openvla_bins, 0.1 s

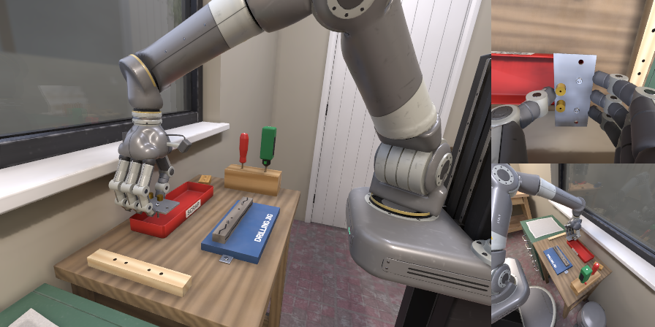R -225 83 591, -7 96 26, -31 23 -92, 50, tips 0 -38 176, 30 36 178, 0 36 178, -30 36 178. Camera 1200, 5 -95 -29

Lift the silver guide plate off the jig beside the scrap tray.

128 131 129 128 128 127 59 128 128 128 128 128 128 128 128 128 128 128 128
